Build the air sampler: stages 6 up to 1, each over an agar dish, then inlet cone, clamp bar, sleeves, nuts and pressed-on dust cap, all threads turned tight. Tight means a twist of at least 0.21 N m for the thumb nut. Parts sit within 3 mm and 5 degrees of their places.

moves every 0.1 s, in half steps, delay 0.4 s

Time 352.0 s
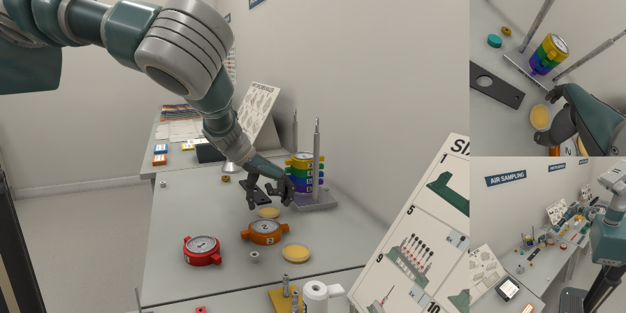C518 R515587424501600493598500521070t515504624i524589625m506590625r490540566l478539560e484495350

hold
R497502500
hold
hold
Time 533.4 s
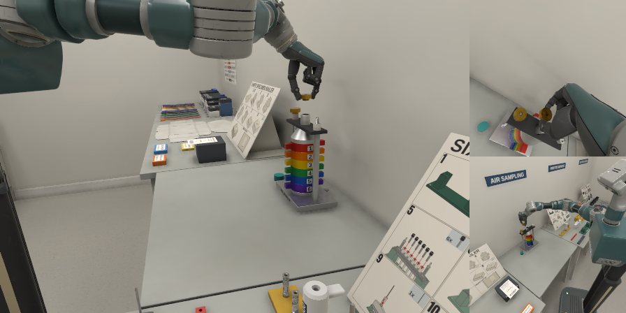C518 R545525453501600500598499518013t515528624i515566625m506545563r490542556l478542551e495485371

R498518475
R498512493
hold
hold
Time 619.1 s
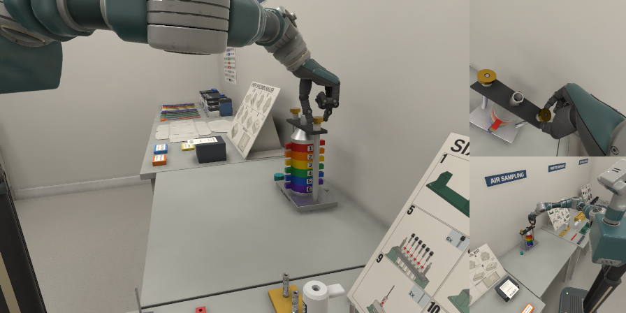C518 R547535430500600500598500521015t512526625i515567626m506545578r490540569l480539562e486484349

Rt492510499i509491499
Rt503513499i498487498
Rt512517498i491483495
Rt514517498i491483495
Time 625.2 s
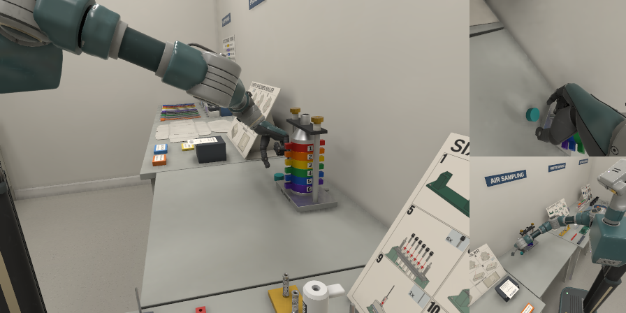C518 R529581481507594466598501521035t515512624i515581625m506543575r490540566l479539560e487509413

hold
R500516500t500501500i500499500
R503534500t500507500i501494500m500500499r500500499l500500499
R501544498t500503500i500498500
R498542499t500504500i500497500
R497534500t501511499i501489499m500500498r500501498l500501498
R497522500t500502500i500497500m500501500r499500500l500501500e494504510
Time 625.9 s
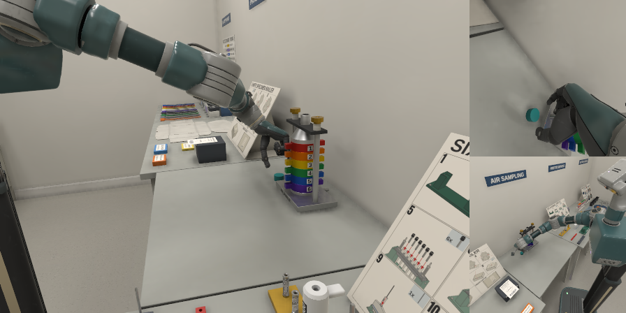C518 R529582481507594467598500521035t515512624i515581625m506543575r490540566l479539560e487509413

R496510499t500509499i501490499m500500499r500500499l500500499
Rt499495500i499506500m500500502r500500501l500500501
Rt499494501m500500501r500500501
Ri499508501l500500501
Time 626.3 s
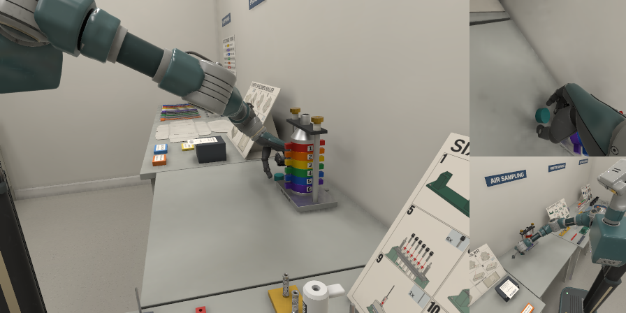C518 R530590481507594467598501521026t515518624i515575625m506543573r490540565l479539559e484513415

Rt500501501i500500501
R498500499t501506500i500491500
R498498499i500488500
Rt500507500i500494500
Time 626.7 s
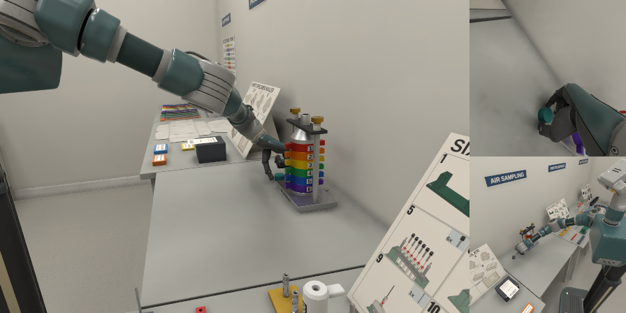C518 R529592481507594467598500521023t515521624i515573625m506543574r490540565l479539559e484513416

Rt500505500i500494500
Rt501504499i501495499
R497496500t501509497i502488497m500500498r500501498l501500498
R497478500t502514496i503484495m500500497r500500497
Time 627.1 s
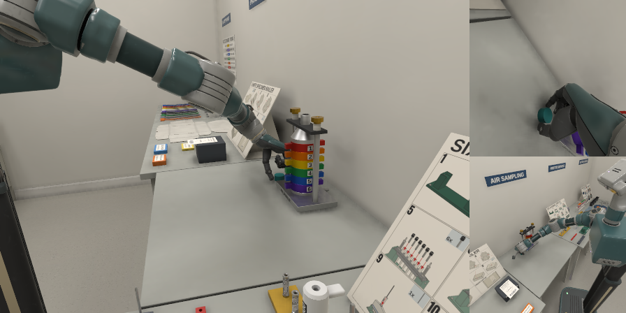C518 R530591481507594467598500521019t515522625i515570626m506543574r490540566l478539559e484513416

R497454500t501509498i501490498m500500497l501500497
R500422500t501507499i501493499m500500497r500500497
R502396501m500500497r500500497l500500498
R505380504t501508499i501492498m500500497l500500498e527446484
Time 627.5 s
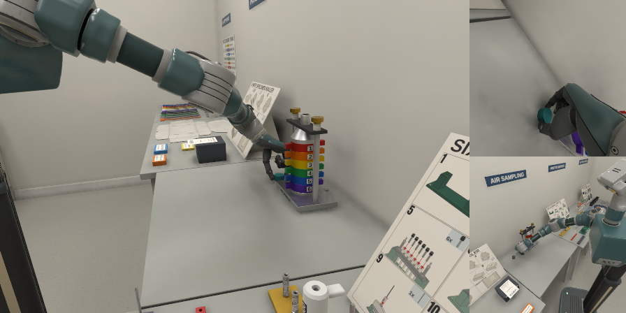C518 R530591481507594467598500521016t515524624i515567626m506543574r490540566l479539559e484513416

R506374505t501510498i501490497m500500497r500500497l500500498e526440491
R506374505t501512497i501489496m500500497l501501498e522442493
R507374504t501514496i501487496m500500497r500501497l501501498e518446497
R508374499t502516496i502486496m500500497l500501498e517442496
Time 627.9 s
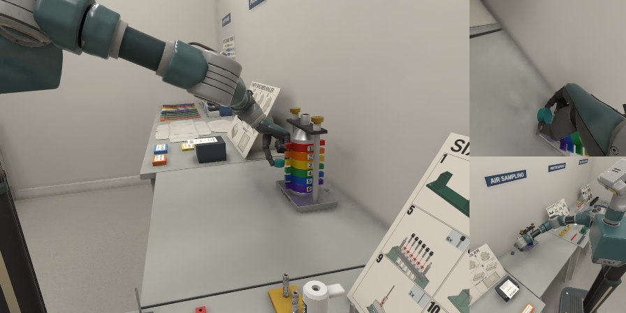C518 R530576481507594467598500521016t515524624i516567626m506544570r490540562l479539556e489507412

R511378488t501510498i501491498m500500497r500501498
R517394459t500507499i501494499m500501498l500501499
R524414428r499501499l500501499
R529444400t501508498i501492498
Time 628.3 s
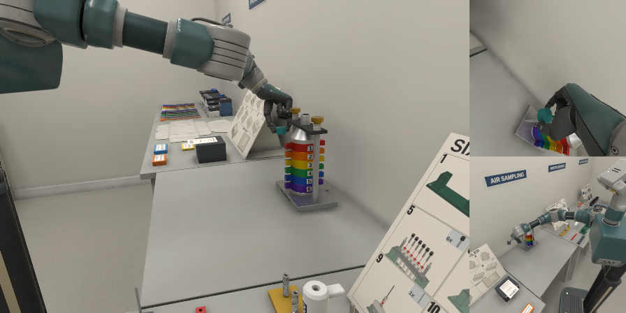C518 R532549482507594467598500521016t515524624i515566625m506544566r490540559l479540553e494494409

R527468391i501493498r499502499
R523490401e498492408
R519500421t501507499e494494422
R511512448e494500452
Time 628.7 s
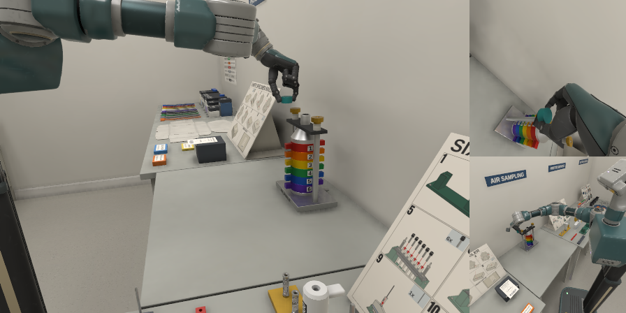C518 R536527474507594466598500521016t515524624i515567625m506544563r490541557l479541552e497484401

R503518476
R499514492
R498504499
hold
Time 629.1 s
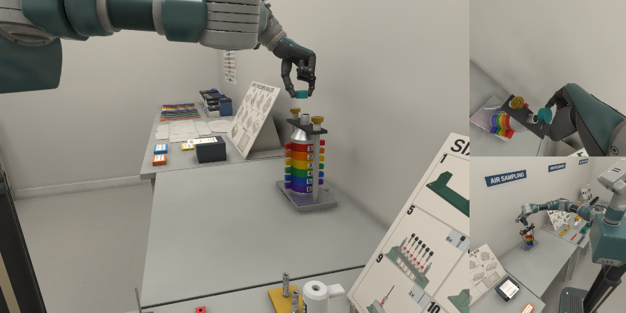C518 R542523452507594467598500521016t515524624i515567625m506545563r490543556l478542551e497482381

hold
R497500500
R497504500
R499508502
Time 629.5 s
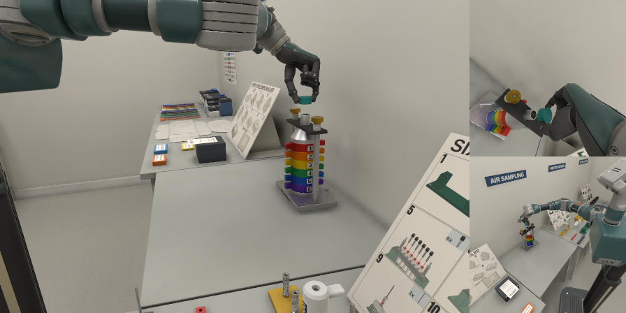C518 R543526449507594466598500521017t515524624i515567625m506545563r490543556l478542551e497483378

R499508502
R496508502
R497508500
R497508500
R499508502
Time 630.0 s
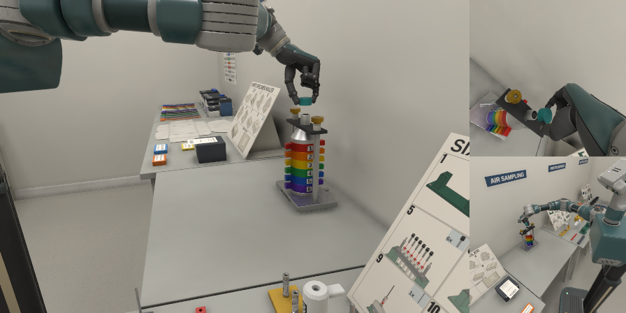C518 R543527449507594466598500520017t515524624i515567625m506545563r490543556l478542551e497483378

R499508502
R497508500
R496508502
R496510502
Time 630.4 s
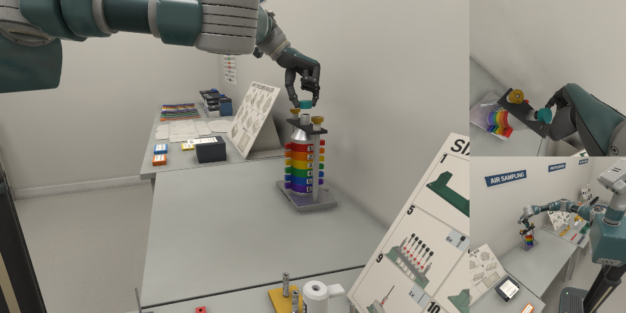C518 R544529449507594466598500520017t515524624i515567625m506545563r490543556l478542551e497484378

R497510500
R497510500
R497510500
R497510500
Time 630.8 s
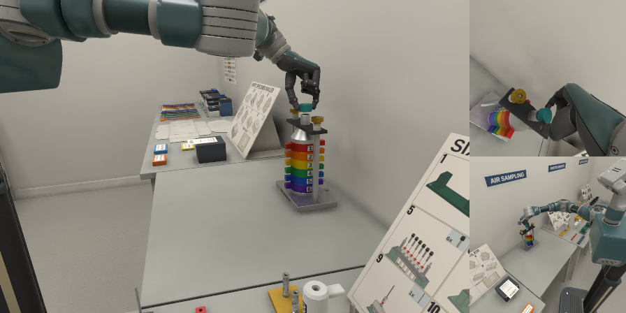C518 R544531449507594466598500520017t515524624i515567625m506545563r490543556l478542551e497485379

R497508500
R497508500
R497510500
R497510500
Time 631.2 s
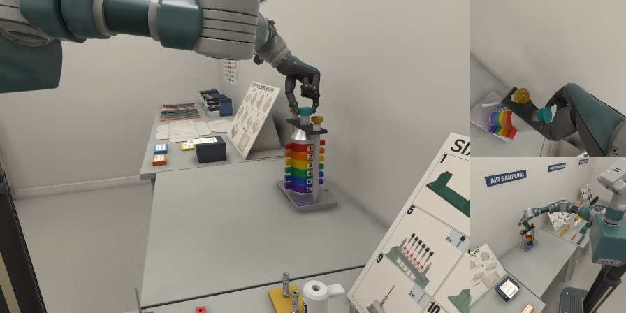C518 R544534449506594466598501521017t515524624i515567625m506545563r490543556l478542551e496486379

R496506502
R496504502t500509498i501492498
R497498500t500510498i501490498
hold
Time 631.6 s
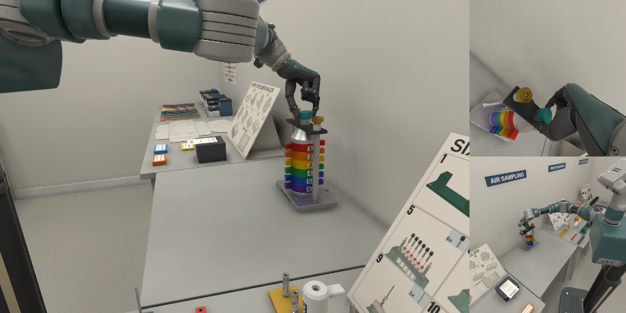C518 R544536449507594466598501520017t515524624i515567625m506545563r490543556l478542551e496487379

Rt501510498
hold
hold
hold
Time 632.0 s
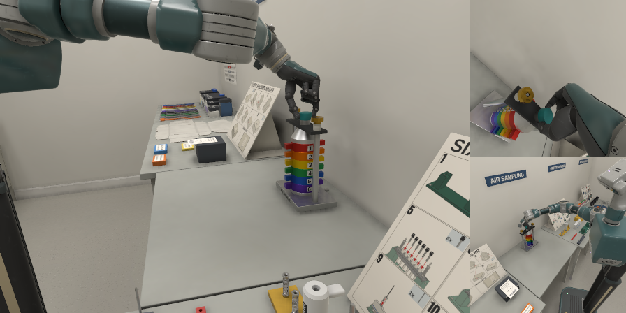C518 R544537449507594466598500520016t514524624i515567625m507545563r490543556l478542551e496487379

Rt501505499i501495499
Rt501500500i500499500
Rt500499500i500501500
Rt500498500i500502500
Rt500498500i500502500
Rt500497500i500503500
Rt500495500i500507500m500499504r500499502l500499501
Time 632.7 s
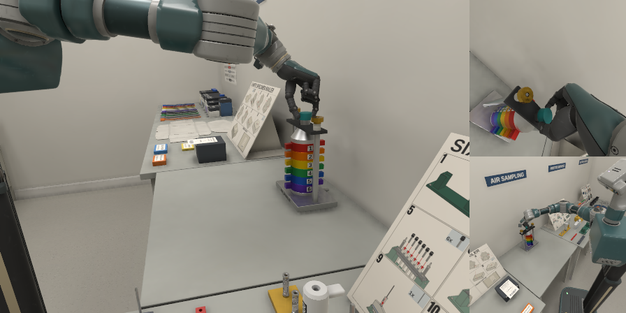C518 R544537449507594466598500521018t515523624i515567625m507545563r490543556l478542551e496487379

Rt500497500m500500506r501497504l501497503
Rm500500507r500498506l501498505
Rm500500506r500499504l500499503
Rm500499505r500500502l500500502
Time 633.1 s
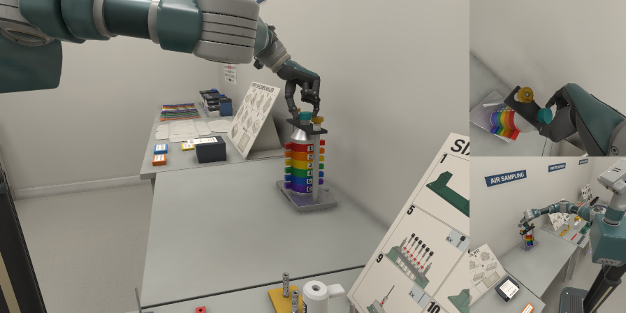C518 R544537449507594466598501521022t514521624i515570625m507545563r490543556l478542551e496487379

Rr500500502l500500502
R497490500504498498500m500500502
R497478497513498501500r500500502
R497472495524500505500r500500502l501500502
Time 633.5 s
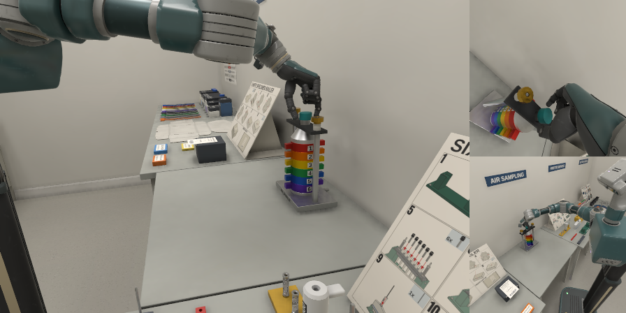C518 R544537449507594466598501521027t514518624i515576625m507544571r490540562l478539556e496487379

R499474492536502508500r500500502
R499482492539500507500r500500502
R498486493533500505500l500500501
R497492497523500504500
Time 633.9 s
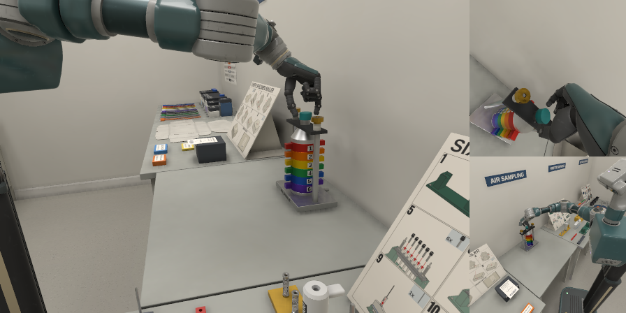C518 R544534449506596473598500521027t514518624i515576625m507544574r490540564l478539558e496487377

R497496500
hold
hold
hold
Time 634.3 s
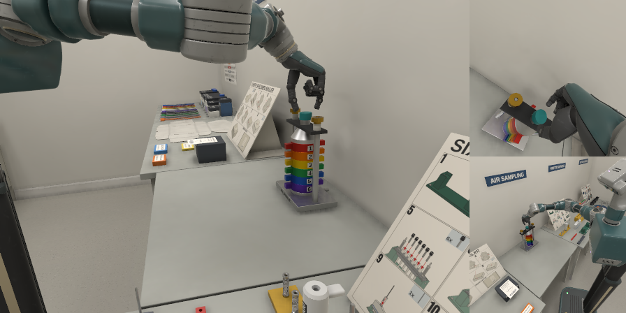C518 R544531449501600497598500521027t514518624i515576625m507544574r490540566l479539559e493487366

hold
hold
R494500500
hold
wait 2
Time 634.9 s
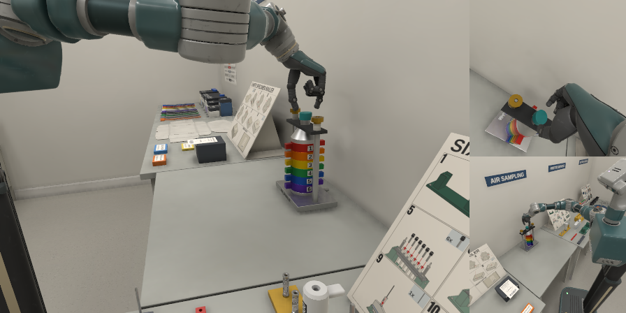C518 R544531449500600500598500521027t514518624i515576625m507544574r490540566l479539560e493487364

Rt500505500i500495500
hold
Ri500495500
R497498500t500504500i500495500
Rt500504500i500495500
Ri500495500
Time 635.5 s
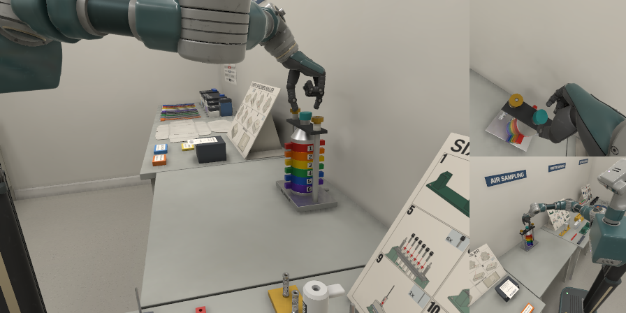C518 R543531449500600500598500521026t514519624i515575625m507544574r490540566l479539560e492487364

Rt500504500i500495500
Rt500504500i500495500
R497504500t500504500i500495500
R497510500t500504500i500495500
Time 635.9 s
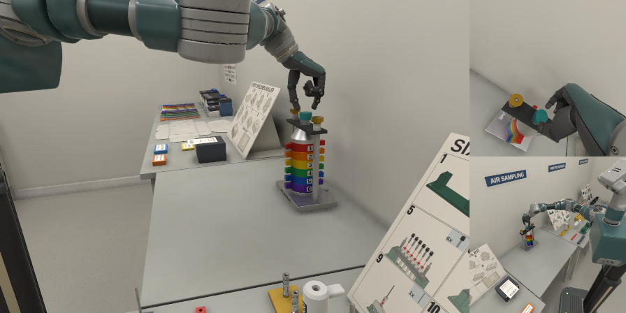C518 R543531449500600500598500521017t515524624i515569625m507544574r490540566l479539560e492487364

R497512500t500504500i501494500
R497512500t500504500i501494500
R497514500t500505500i500499500
R494518500t500501499i500497499
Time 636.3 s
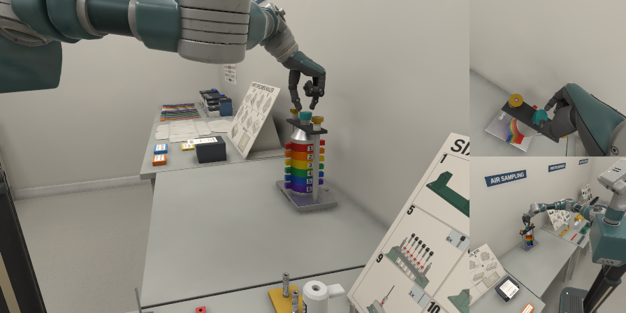C518 R544531449500600500598500521009t515529624i515563626m507544574r490540566l479539560e492487364

R496524499t502514495i503485494m500500499r500500499l500500499
R497526500t503527489i505472487m500500497r500500497l501500497
R496526499499500502500t505537483i508464480
R494526500m500500497r500500497
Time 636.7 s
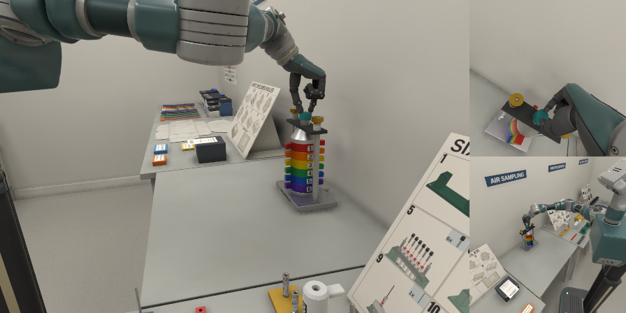C518 R544532449501600500598499521005t515531625i516559626m507544574r490540566l479539560e492487364

Rm500500497r500500497l501500497
Rm500500497
R493524499t505536484i507466481r500500498l500500498
R493508499t503523491i504479490m500499500r500501500l500500501
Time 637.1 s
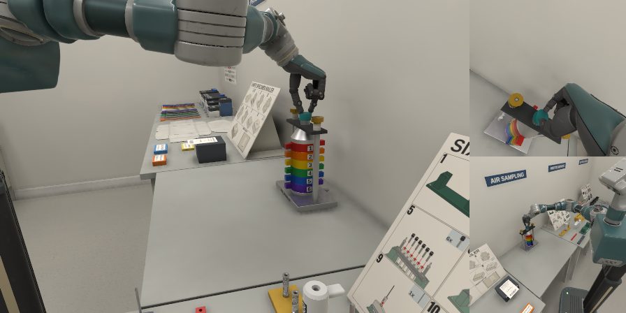C518 R544533449501600501598498521005t515531624i516558626m507544572r490540564l479539557e492488364

R493486499t501496500i500508500m500499503r500500502l500500503
R483448498t500475500i499528500m500499504r500499503e502476494
R466414494t500470500i497533500m500500505r500499503
R427426486t500476500i499526500m500500502l500500502
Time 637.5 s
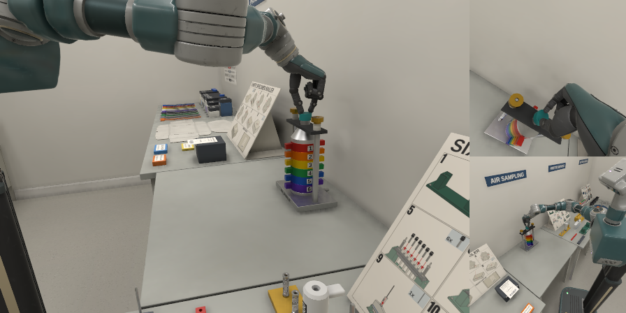C518 R544533449501600501598498521005t514531624i516558626m507544568r490540561l479539555e492488364

R397456481i500509499m500501502r500500502
R385476479l500500502
R387486478
R398492480r500501501
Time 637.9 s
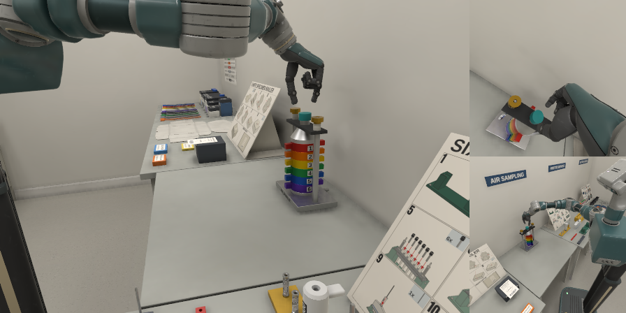C518 R541524448501600500598499521033t515514625i515580626m507543572r490540563l479539557e493484362

R415494484
R438496491e495492490
R460498494e497492495
R479498497e498494493
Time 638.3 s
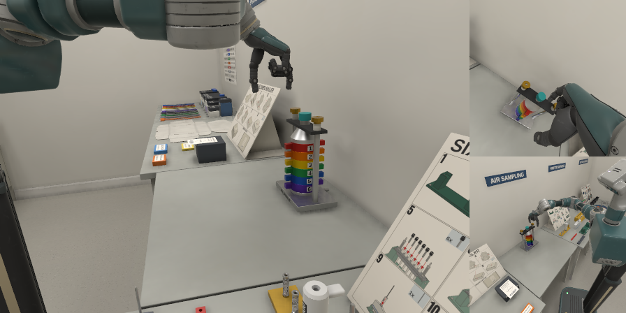C518 R519517443501600500598499521048t515504624i515589625m507544574r490540565l479539559e490482355

hold
hold
hold
hold
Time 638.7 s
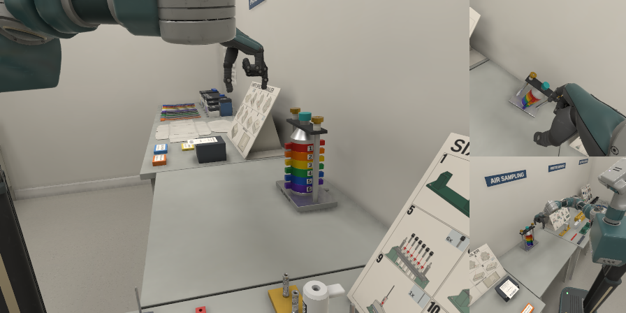C518 R505516441501600500598499521048t515504624i515589625m507544574r490540566l479539560e489480353

hold
R496500502
hold
hold
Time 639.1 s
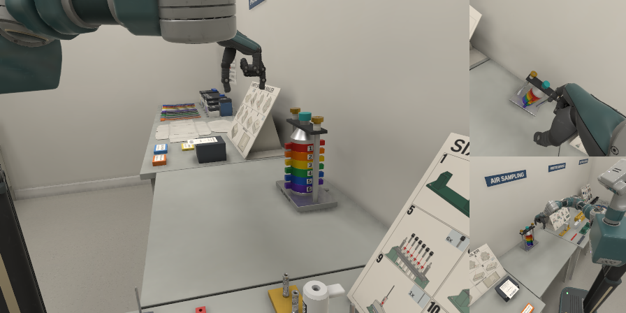C518 R505516440500600500598500521048t515504624i515589625m507544574r490540566l479539560e489480353

hold
hold
hold
hold
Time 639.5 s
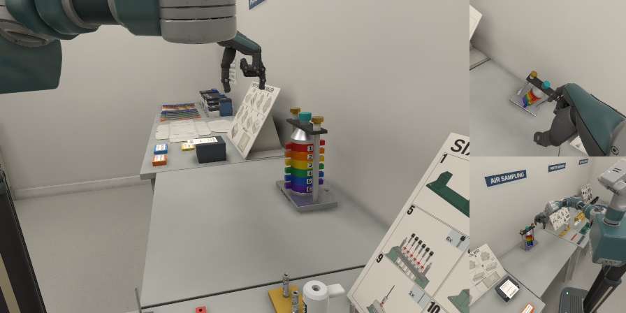C518 R504516440500600500598500521048t515504624i515589625m507544574r490540566l479539560e489480353

hold
hold
hold
hold
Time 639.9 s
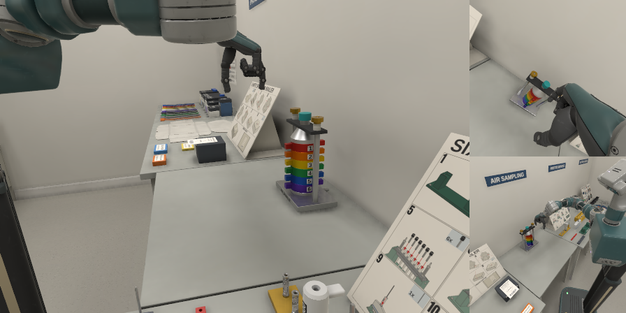C518 R504516440500600500598500521048t515504624i515589625m507544574r490540566l479539560e489480353

done
